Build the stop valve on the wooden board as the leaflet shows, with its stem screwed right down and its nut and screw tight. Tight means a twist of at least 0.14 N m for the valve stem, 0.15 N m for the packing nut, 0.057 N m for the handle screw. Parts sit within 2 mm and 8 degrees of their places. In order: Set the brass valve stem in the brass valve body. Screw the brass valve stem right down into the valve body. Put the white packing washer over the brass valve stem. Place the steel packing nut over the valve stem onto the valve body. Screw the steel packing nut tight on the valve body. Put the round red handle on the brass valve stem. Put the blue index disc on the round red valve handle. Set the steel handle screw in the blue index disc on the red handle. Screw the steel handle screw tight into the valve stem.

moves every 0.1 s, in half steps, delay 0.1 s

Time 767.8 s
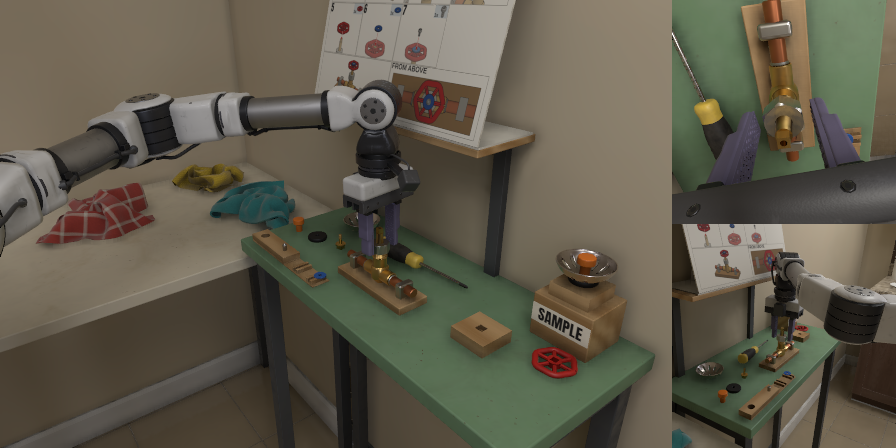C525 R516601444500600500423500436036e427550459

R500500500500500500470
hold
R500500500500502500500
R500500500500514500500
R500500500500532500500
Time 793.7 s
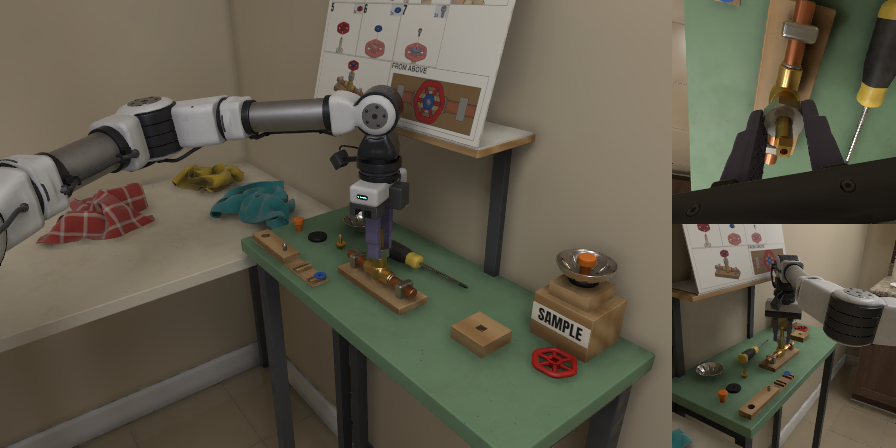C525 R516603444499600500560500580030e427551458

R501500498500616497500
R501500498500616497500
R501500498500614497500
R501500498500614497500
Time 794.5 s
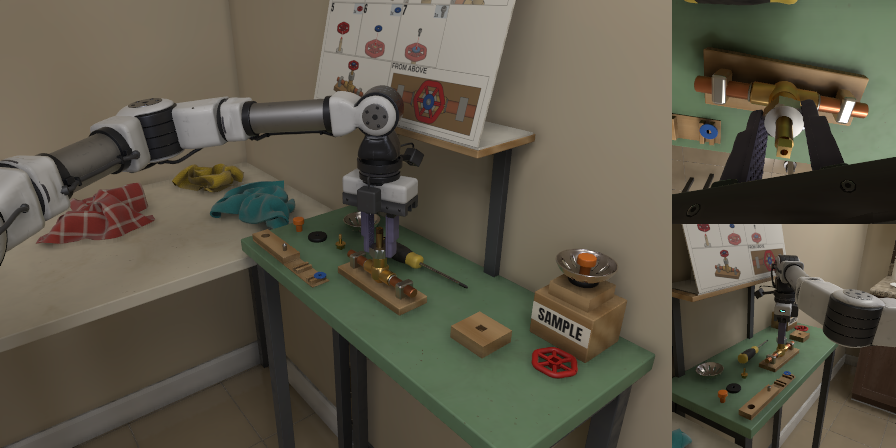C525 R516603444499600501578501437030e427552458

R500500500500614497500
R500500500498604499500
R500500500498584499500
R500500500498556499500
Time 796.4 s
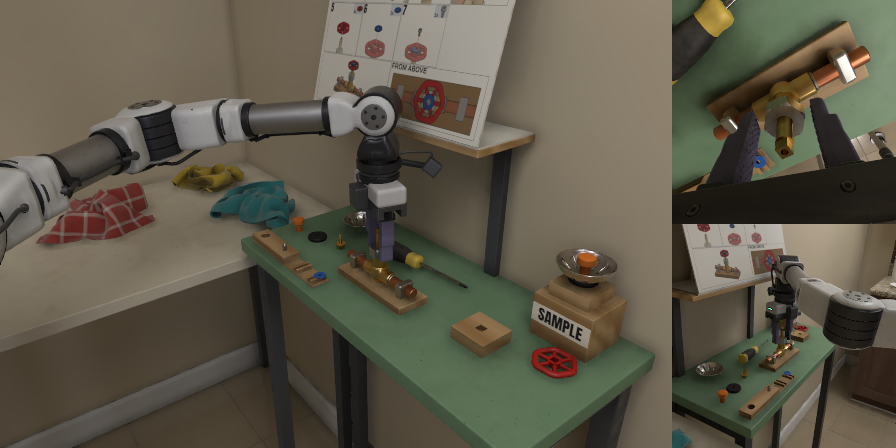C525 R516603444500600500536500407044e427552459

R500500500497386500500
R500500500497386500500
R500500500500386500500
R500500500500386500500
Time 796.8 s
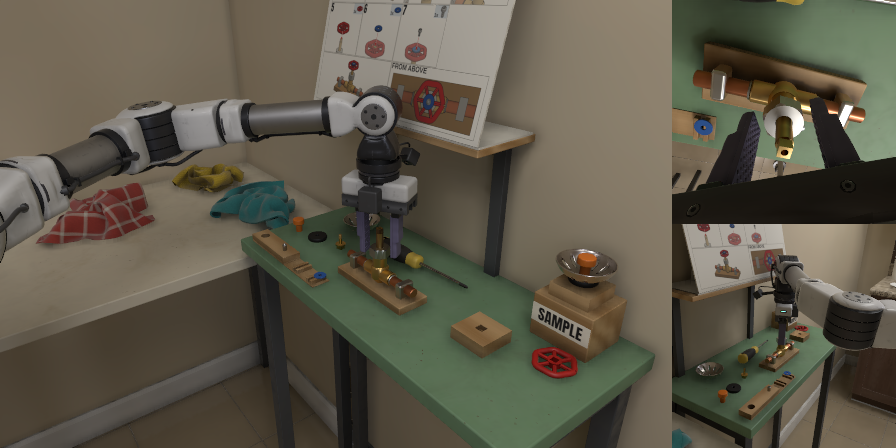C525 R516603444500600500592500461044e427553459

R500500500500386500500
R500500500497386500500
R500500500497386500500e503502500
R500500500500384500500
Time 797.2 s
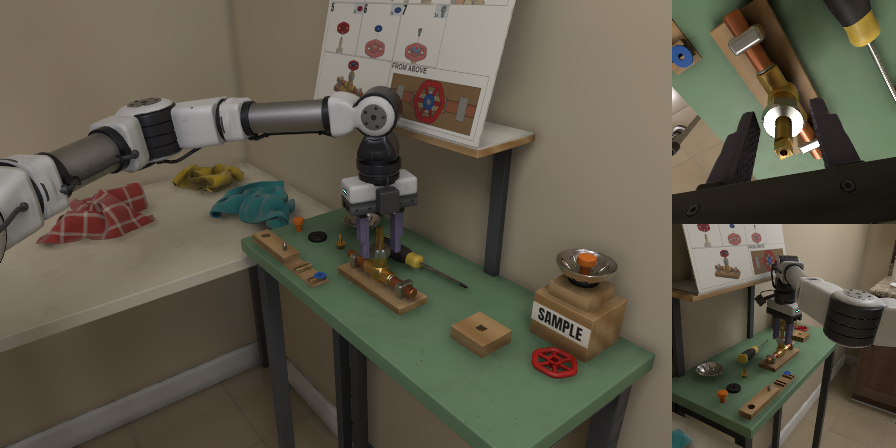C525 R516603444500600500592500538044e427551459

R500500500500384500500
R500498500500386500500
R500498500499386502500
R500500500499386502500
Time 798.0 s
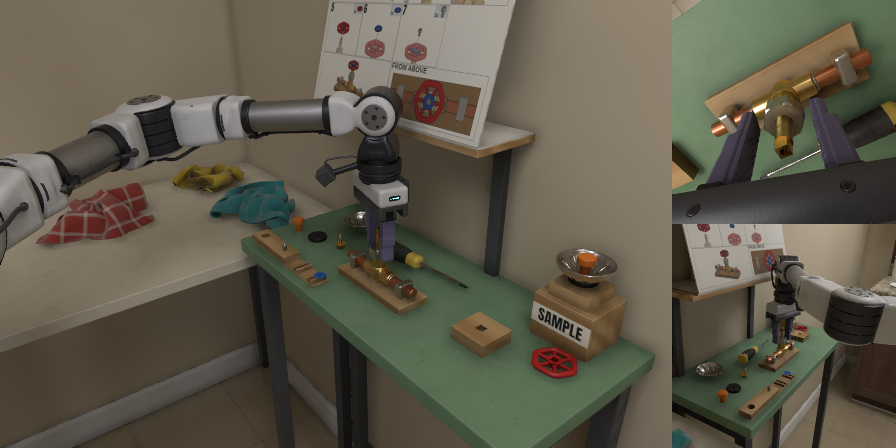C525 R516603444500600500459500591044e427550458

R500500500500386500500
R501500498499386502500
R500500500497386500500e500498500
R500500500500386500500
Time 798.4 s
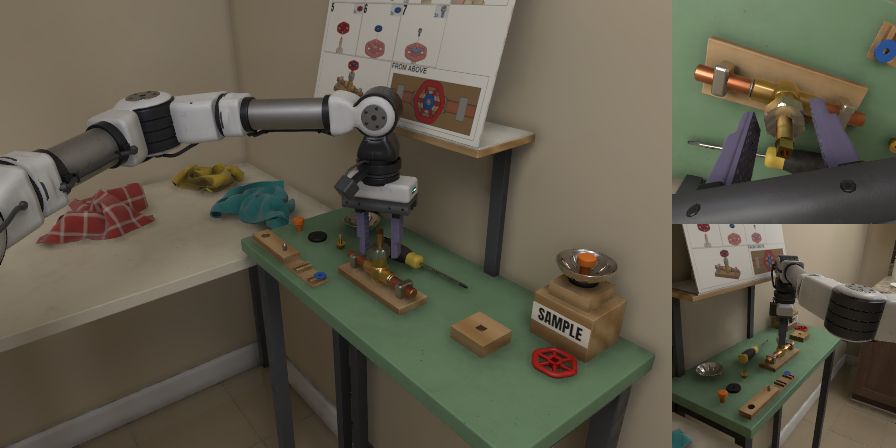C525 R516603444500600500406500534044e427549458

R499500502500388500500
R500498500500406500500
R500500500499428502500
R500500500500460500500
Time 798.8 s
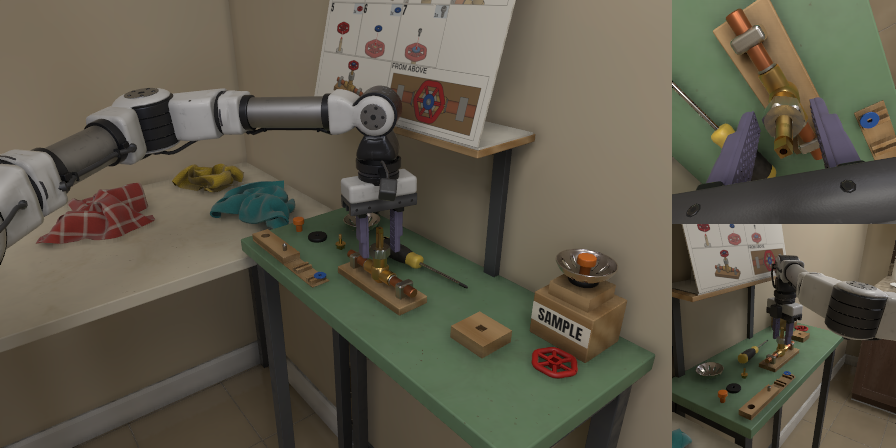C525 R516603444500600500407500464044e426548458

R500500500500484500500e500504500
hold
hold
hold
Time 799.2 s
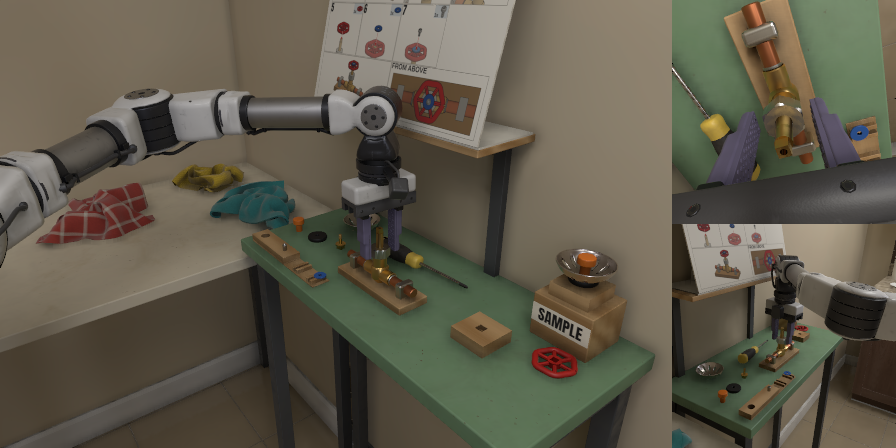C525 R516603444500600500412500453044e426548458

R500500500500500500460
R500500500500500500460
R500502500500500500460
hold
R500500500500500500463
hold
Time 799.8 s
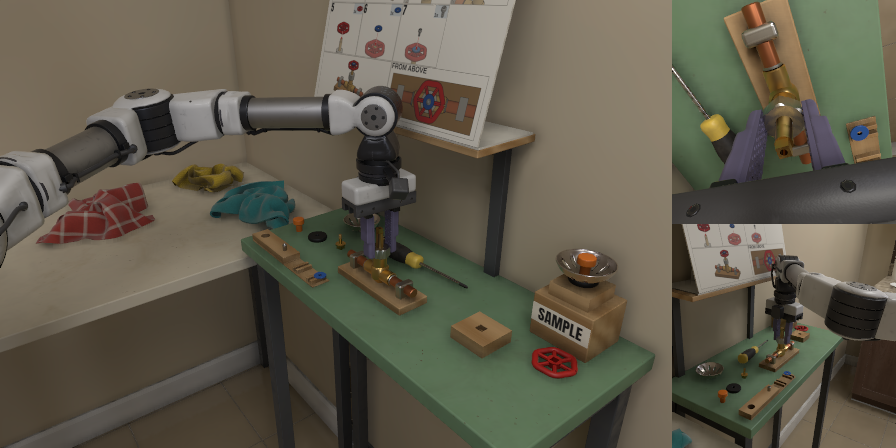C525 R516603444500600500412500453030e427548458

R500500500500512500500
R500500500500530500500
R500500500500558500500
R500500500500588500500
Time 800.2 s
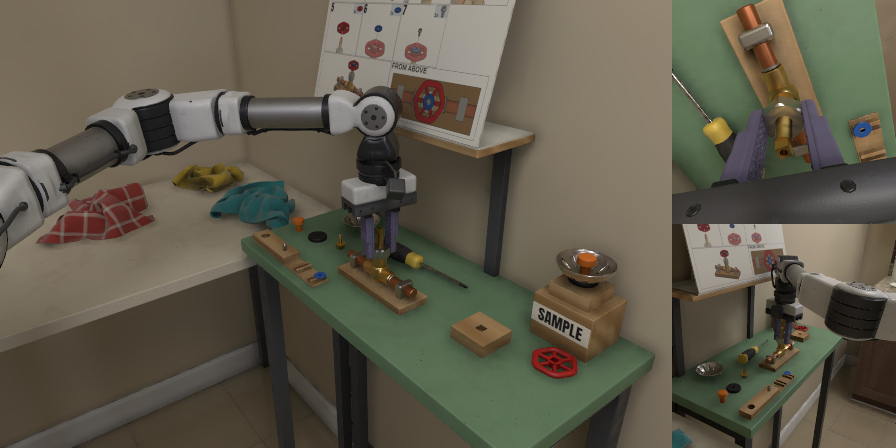C525 R516603444500600500408500461030e427548458

R500500500501606498500
R500500500501612498500
R502500501501614498500
R502500501501616498500
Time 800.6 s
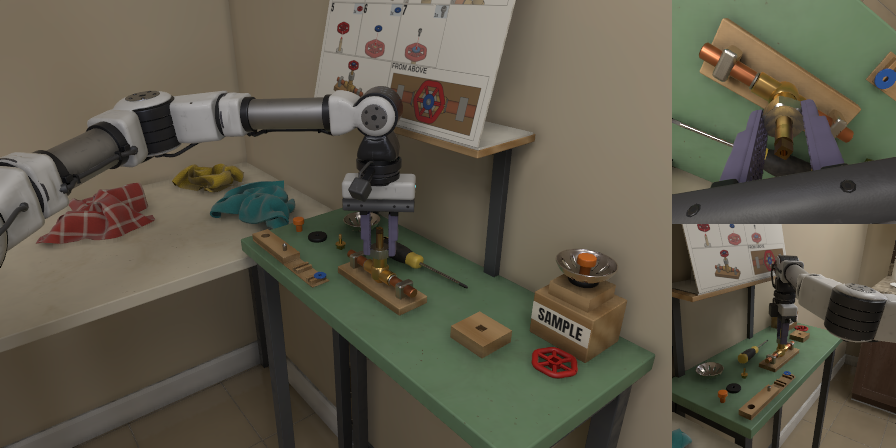C525 R516603444500600500404500528030e427549458

R502500501501616498500
R502500501501614498500
R502500501501614498500
R502500501500614497500e499510502
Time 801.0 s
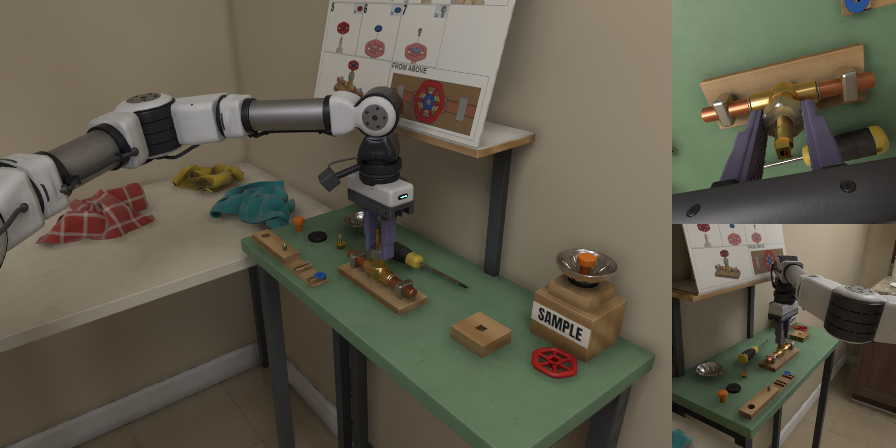C525 R516603444499600500453500588030e427550458

R502500501500614497500
R502500501500614497500
R503500500500614497500
R503500500500614497500
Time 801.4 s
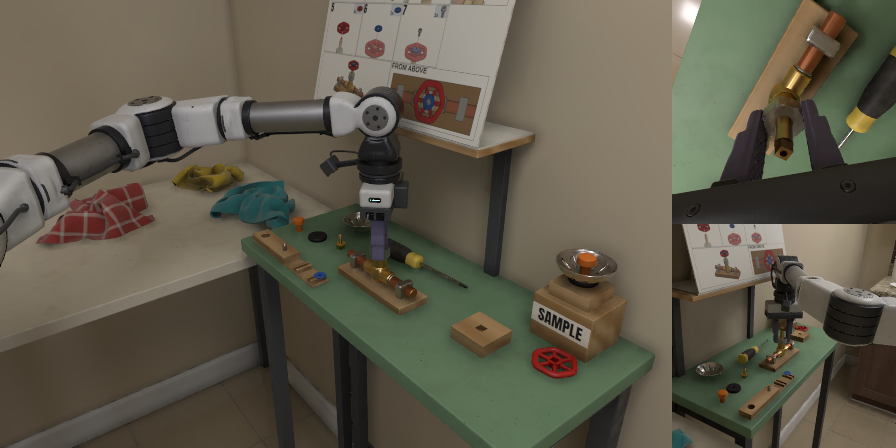C525 R516603444499600500531500595030e427551458

R503500500500616497500
R500500500500616497500
R500500500500614497500
R501500498500614497500
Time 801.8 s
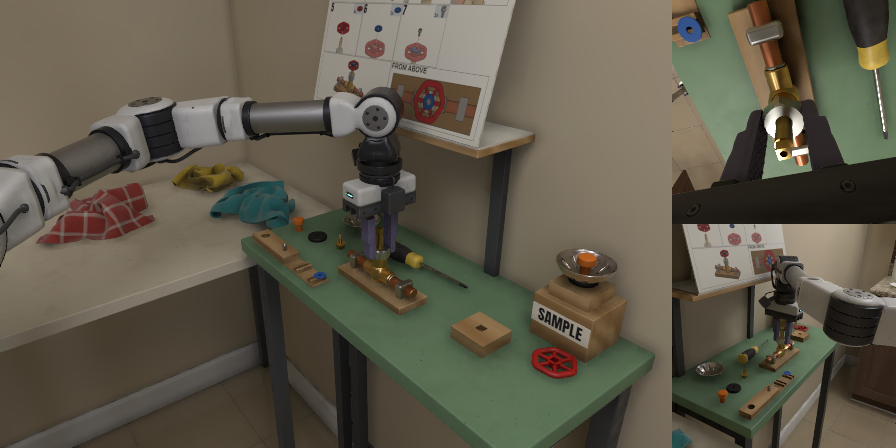C525 R516603444499600501590501544030e427551458

R501500498500602497500
R501500498498578499500
R500500500498556499500e496510502
R500500500498542499500
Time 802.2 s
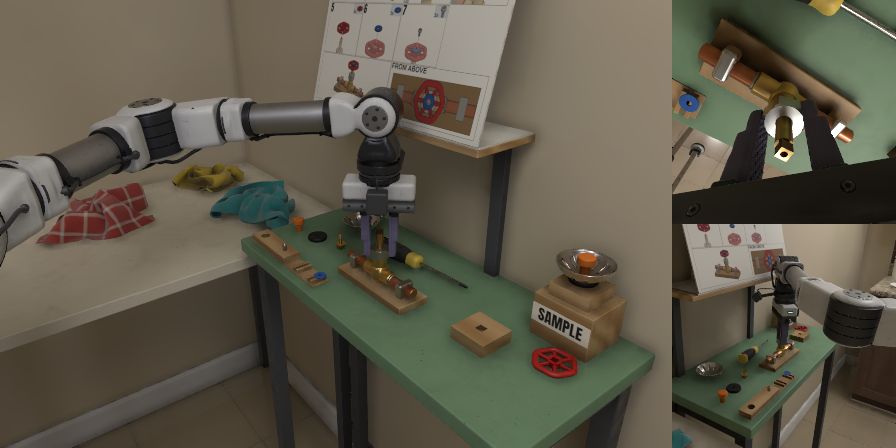C525 R516603444499600501597501477030e427552458

R500500500498530499500
R500500500498520499500
R500500500498512499500
hold
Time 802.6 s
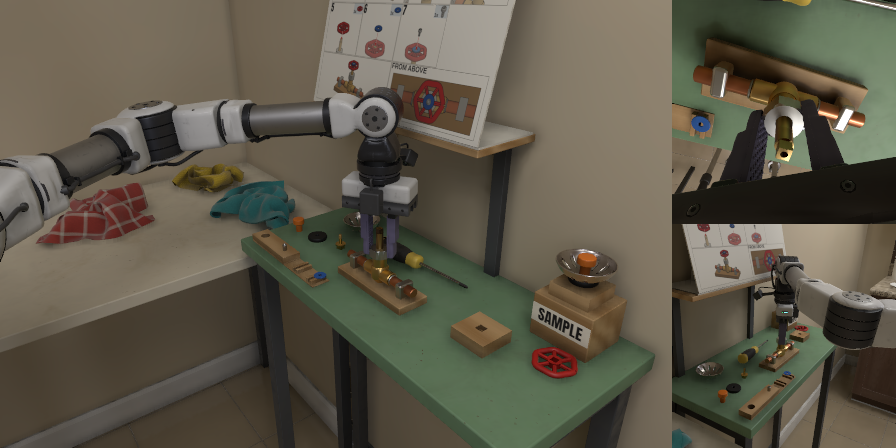C525 R516603444499600501589501455030e427552458

hold
R500500500498500499540
R500500500498500499540
R500500500498500499540
R500500500498500499540
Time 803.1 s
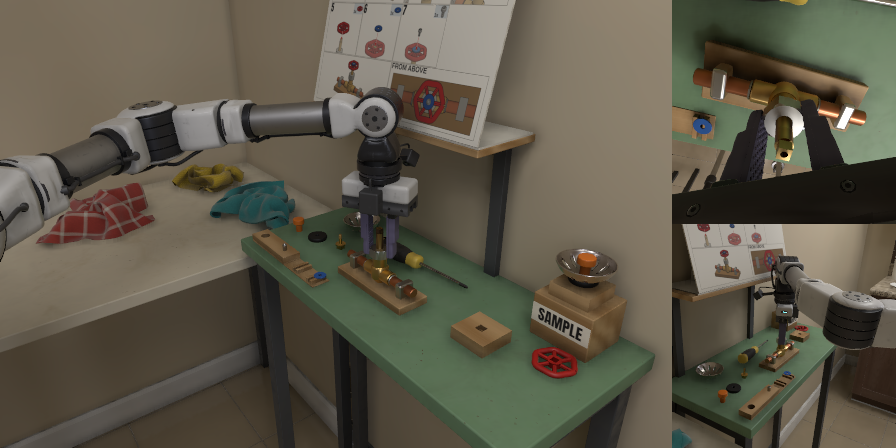C525 R516603444499600501589501454030e427552459

R500500500498500499533
hold
hold
hold
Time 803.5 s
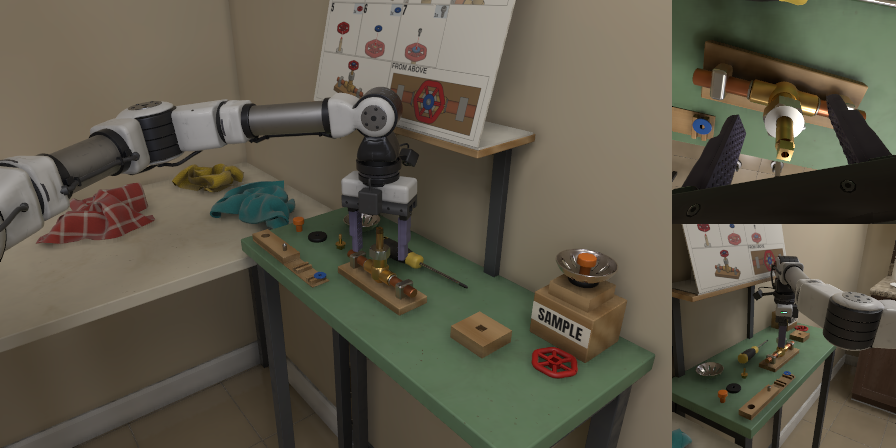C525 R516603444500600500589500454072e427553459

R500496500
R500476500
R502452497
R512434487503504500500
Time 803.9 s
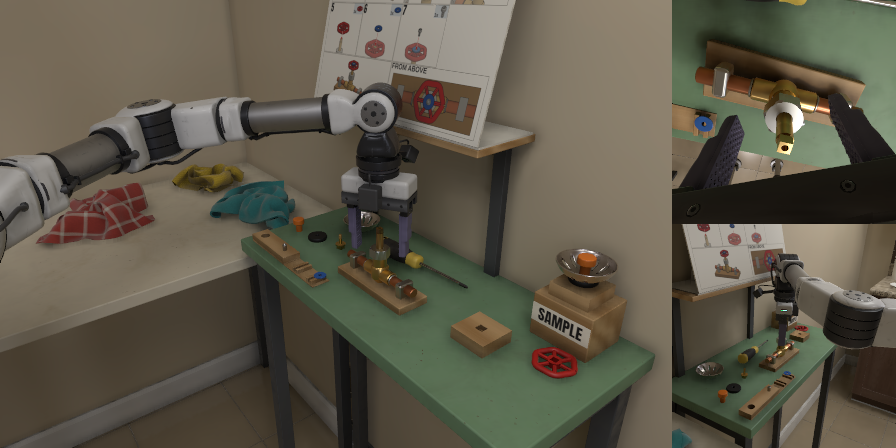C525 R516601444500600500589500454072e427552459

R525434474504506498500
R538454459505508496500
R547476448505510496500
R550496443505512496500
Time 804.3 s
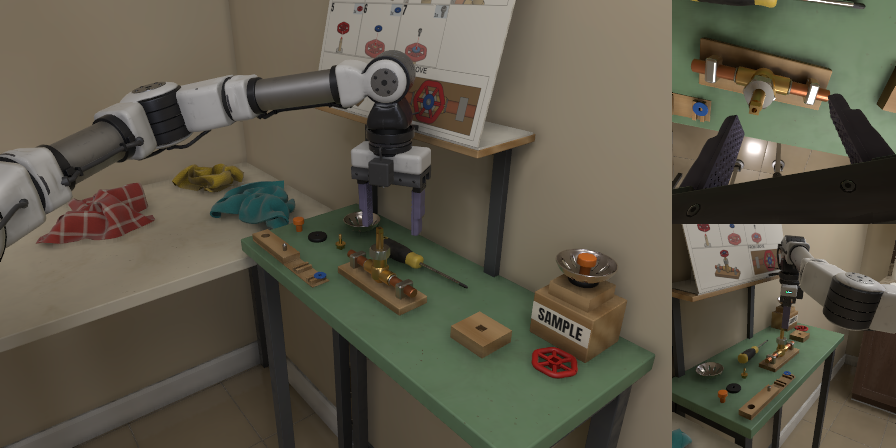C525 R522589438502600502587500450072e432545456

R549508444507512498500
R548514449505510496500
R550518447505510496500
R555522444506512495500
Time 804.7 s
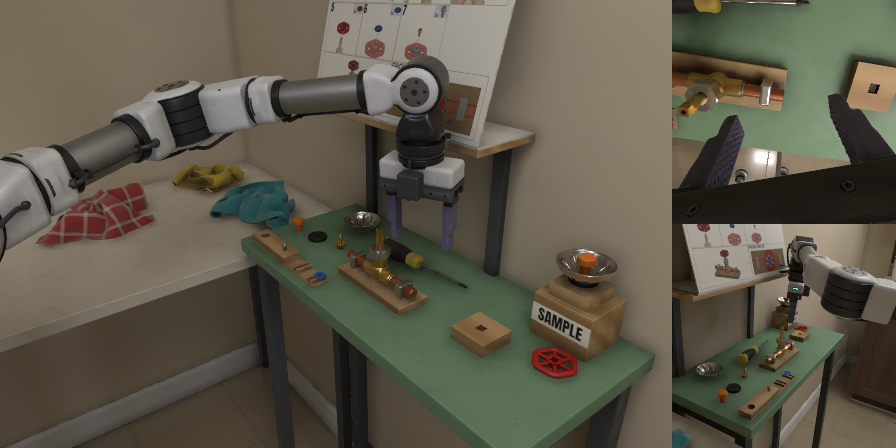C525 R532591427504600506582500443072e442544450

R561524438506514495500
R566526432506514495500
R572528427508514493500
R575530424508516493500e565516436
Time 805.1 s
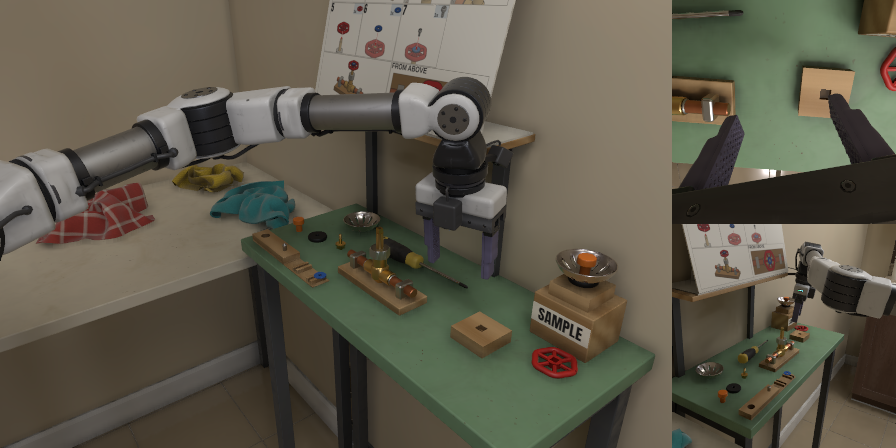C525 R544596414508599510577501436072e453545442

R578532423506516492500e563522432
R576534425506516492500
R577536428506516492500
R568542439506514492500
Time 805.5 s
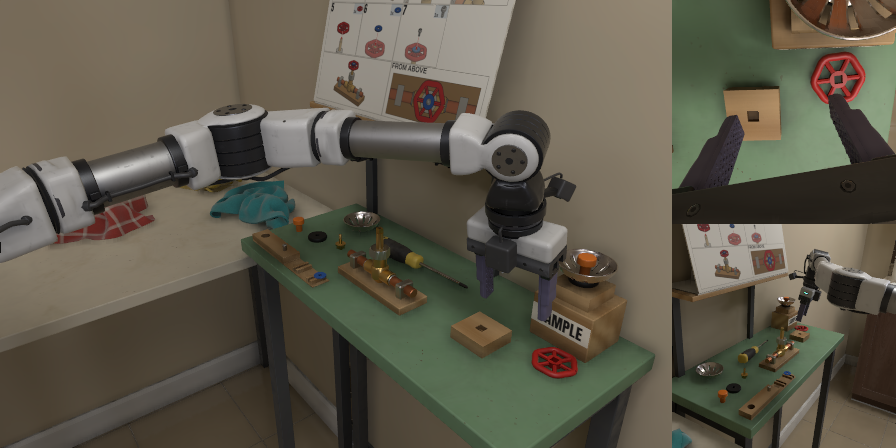C525 R560602399514598513569500428072e467549428

R558548453505512494500
R538544473
R520536490502504497500
R507520500
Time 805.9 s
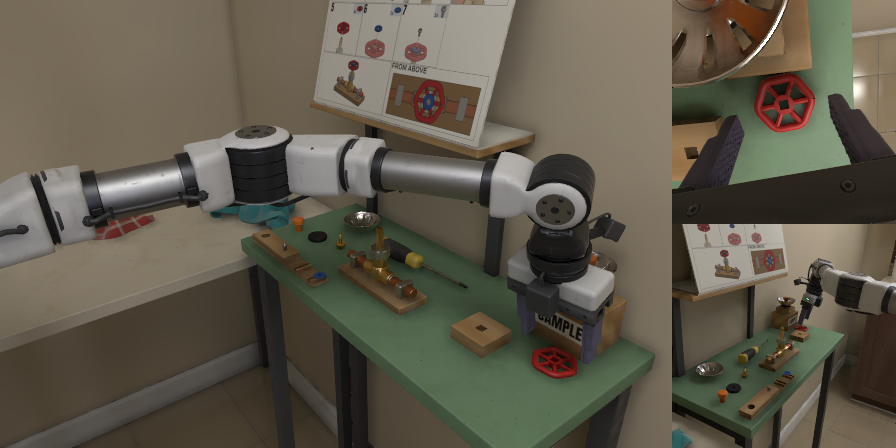C525 R570611390517597515564500423072e475553415

hold
R502500501
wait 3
R498514503
R498526506500498500500
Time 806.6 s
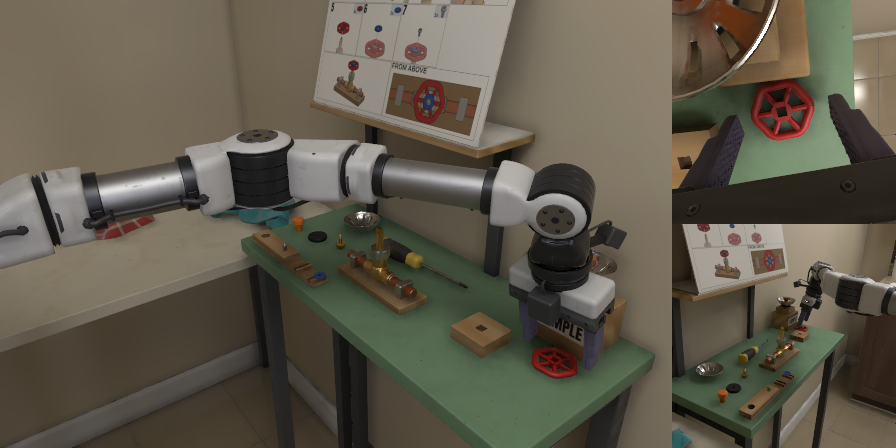C525 R570613390518597515564500423072e475555414

R500530507
R502522504
R502514501
hold
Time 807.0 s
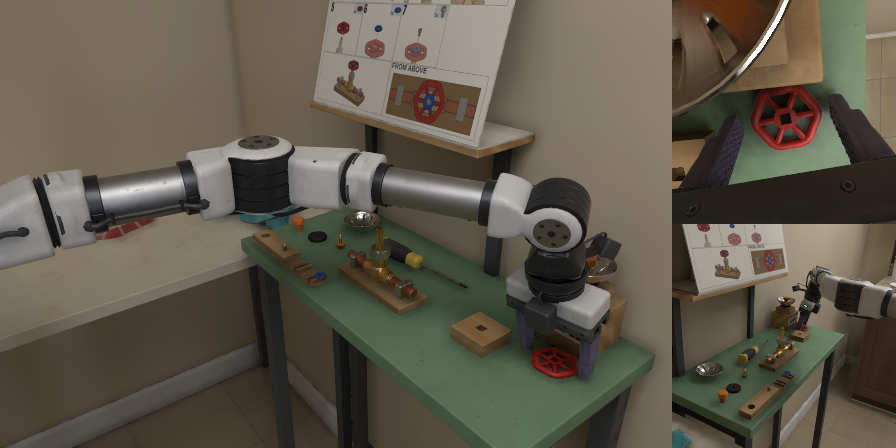C525 R570618392518597516564500423072e475557415

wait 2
R500500500500500500460
R500500500500500500460
R500500500500500500460
R500500500500500500460
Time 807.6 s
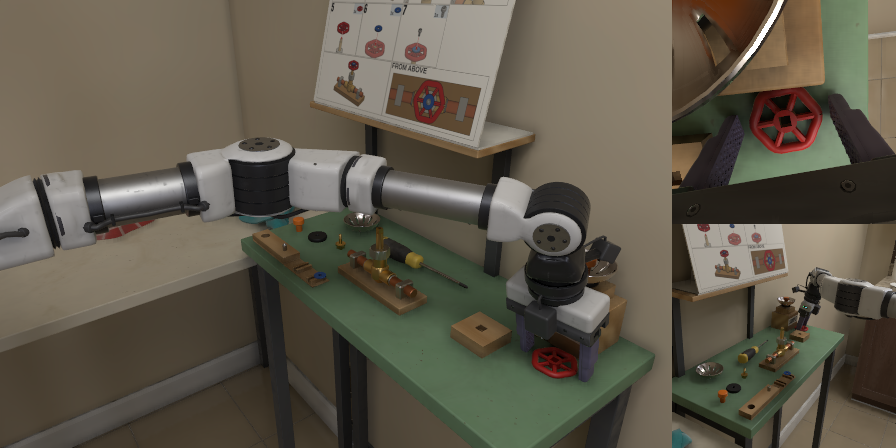C525 R570619392518597516564500423067e475557415

R500500500500500500490
R500500500500500500490
R500500500500500500490
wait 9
R494476498
R486450499
R464432521500502500500
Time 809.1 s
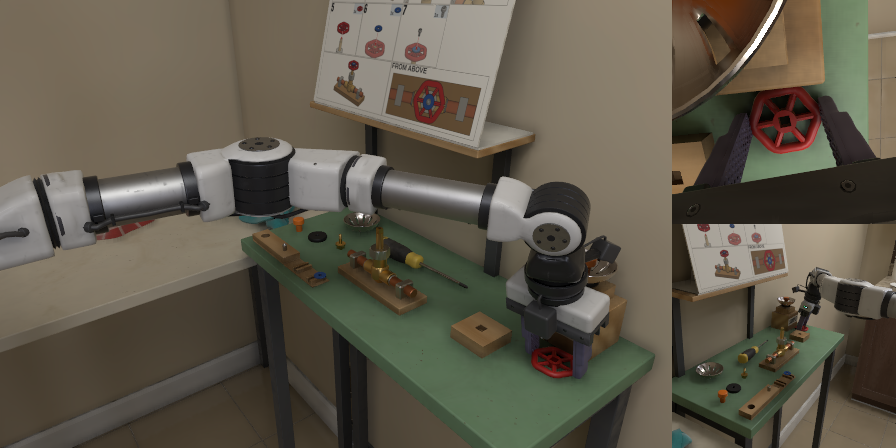C525 R570618391518597516564500423057e475557415

R445434546
R432444567499504502500
R428452573499504502500
R427460578499504502500e429486582
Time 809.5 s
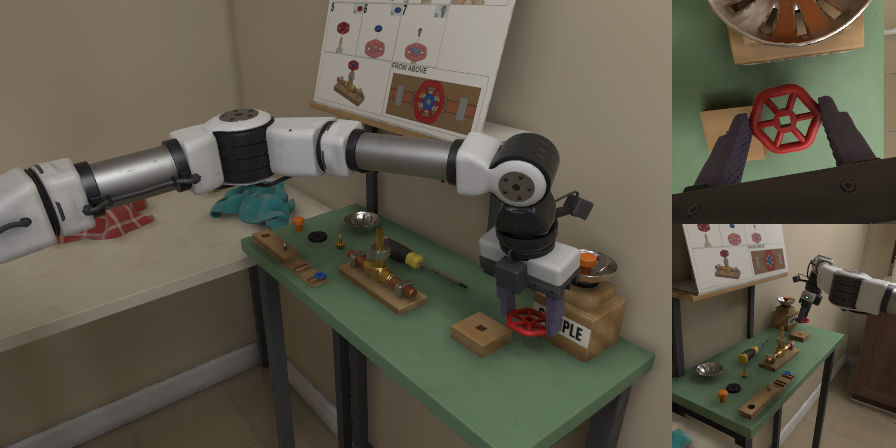C525 R561605399519597515563500422057e467549427

R426462579499504502500
R426464582500504500500
R426462582500504500500
R424462581500504500500
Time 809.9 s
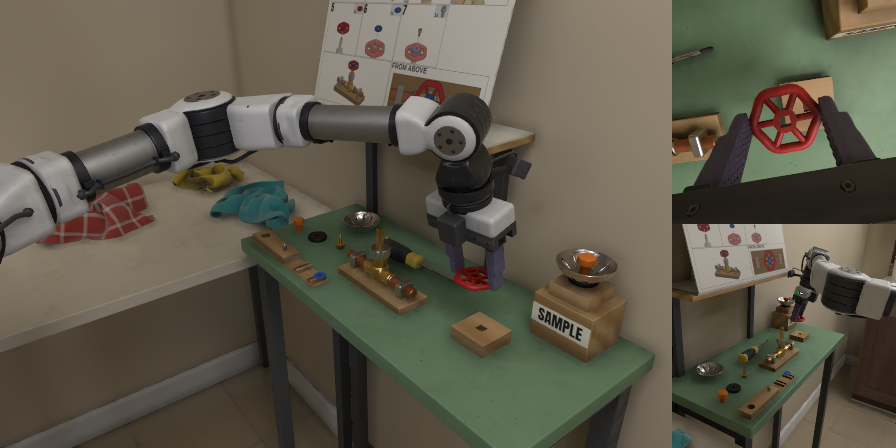C525 R546597415520597514561500420057e452546443

R426464579499504502500
R427466580500504503500
R427468580500504503500
R431476576500504500500
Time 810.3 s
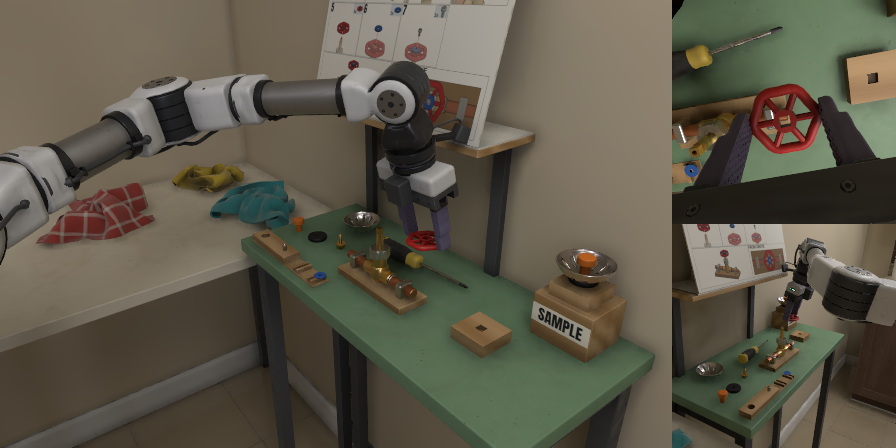C525 R531589431520597514558500419057e435543454

R441490566500504500500
R459506544e454514518
R478516523
R490516510
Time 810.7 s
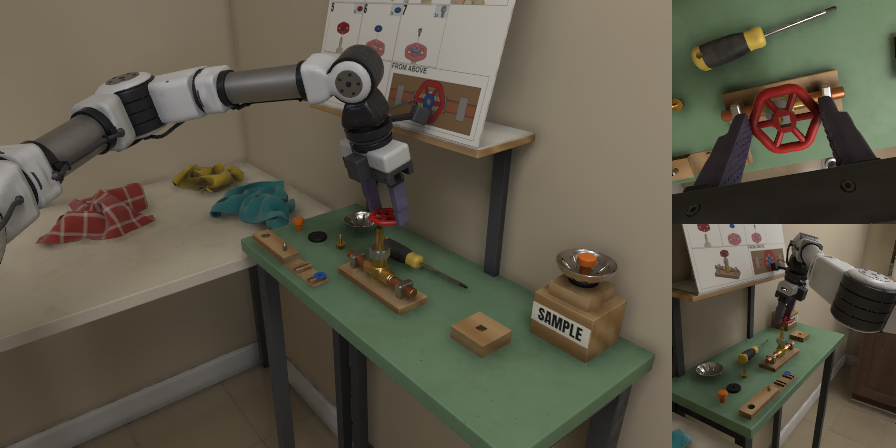C525 R519587444520597513556500417057e421542460

hold
hold
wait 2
R500502500
R497506498
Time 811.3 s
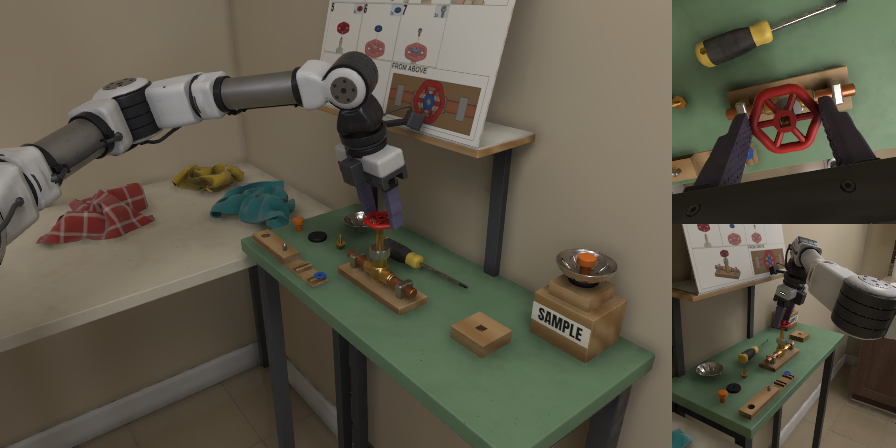C525 R518589445520597513556500417057e419544460

R495508496
R495508496
R497508498
R498510499
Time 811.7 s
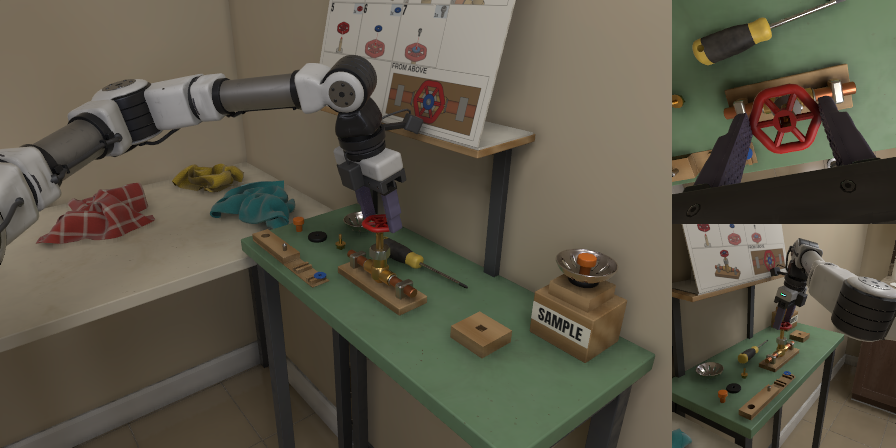C525 R517590445520597513556500417057e419545461

R500510500
R500510500
R500510500
hold
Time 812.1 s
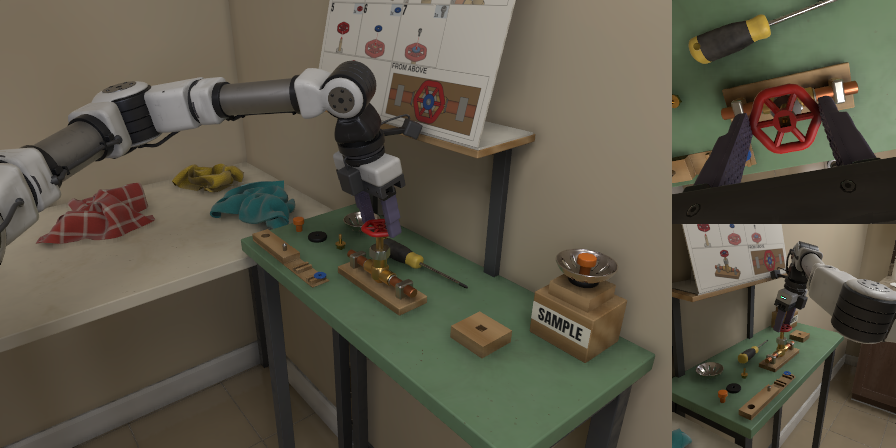C525 R517592445520597513556500417057e419545461

hold
hold
R500500500500500500514
R500500500500500500510
hold
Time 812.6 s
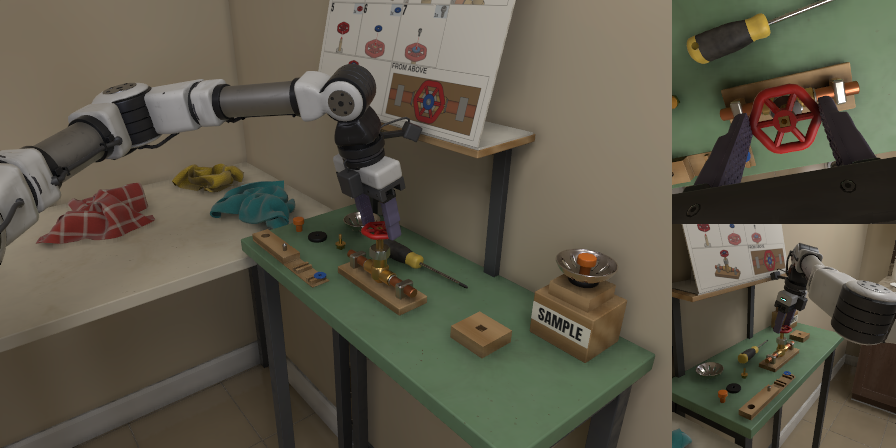C525 R517593445520597513556500417057e418546461

hold
hold
hold
R497488500
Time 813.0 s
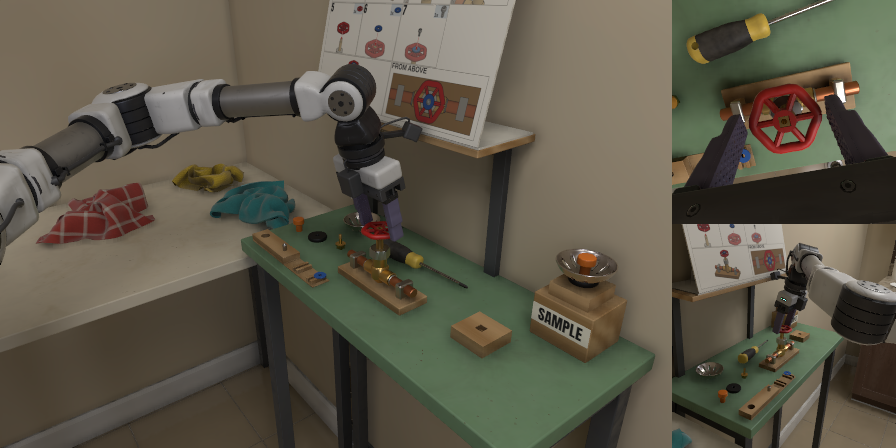C525 R517593445520597513556500417067e418546461

R492470501499500502500
R470468503496502505500
R436486505492504511500
R416514509489506514500
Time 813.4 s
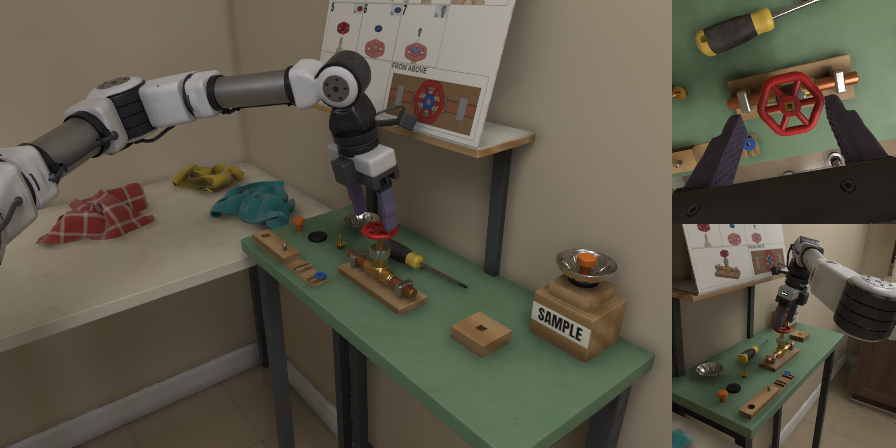C525 R513588445518598512555500417067e417544461

R418536513490504517500
R430556517490500517500
R439572522490498517500
R450578523490498513500
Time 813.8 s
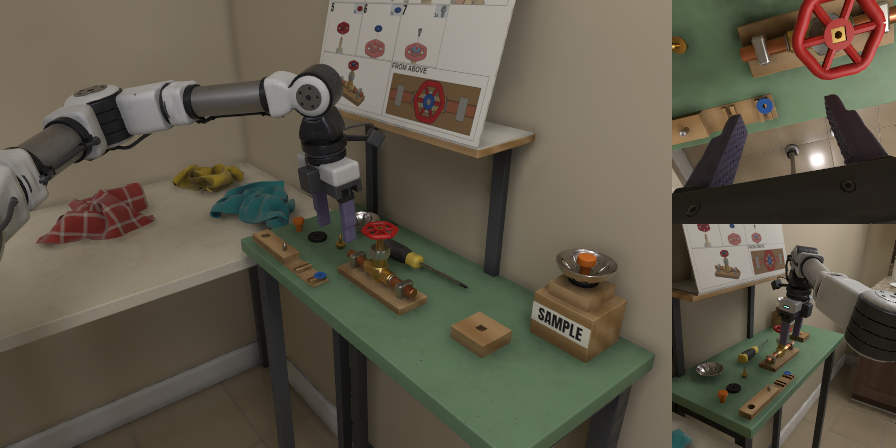C525 R497596448507600504554500416067e406547464

R464574518493498510500
R479560512495498506500
R491544506
R498528503
